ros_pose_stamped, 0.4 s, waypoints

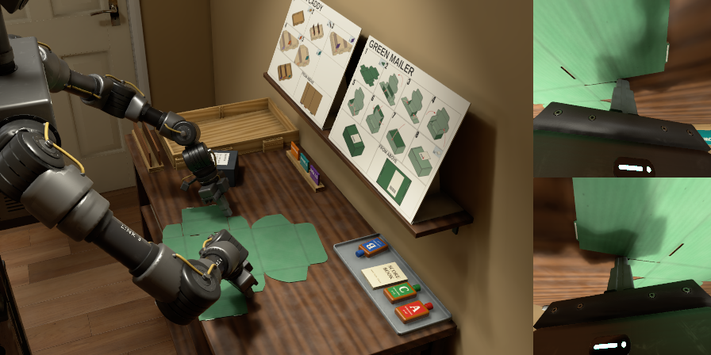R 525 -130 795, 40 14 -90, -34 94 -1, 0. L 584 231 795, 34 -27 -90, 64 77 1, 0. Base. Camera 131 -1293 1969, 30 78 -55, 93 -36 0
right_pose: {position: {x: 0.5248, y: -0.1296, z: 0.7951}, orientation: {x: -0.170, y: 0.961, z: 0.035, w: 0.216}}
right_gripper: {position: 0.0000}
left_pose: {position: {x: 0.5841, y: 0.2311, z: 0.7953}, orientation: {x: 0.330, y: 0.918, z: -0.072, w: 0.208}}
left_gripper: {position: 0.0000}
base: {forward: 0.0000, left: 0.0000, turn_left: 0.000}

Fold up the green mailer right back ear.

right_pose: {position: {x: 0.5004, y: -0.1221, z: 0.7940}, orientation: {x: -0.228, y: 0.949, z: 0.049, w: 0.211}}
left_pose: {position: {x: 0.5203, y: 0.2410, z: 0.7953}, orientation: {x: 0.277, y: 0.936, z: -0.061, w: 0.208}}
left_gripper: {position: 0.0003}
base: {forward: -0.0001, left: 0.0000, turn_left: -0.001}
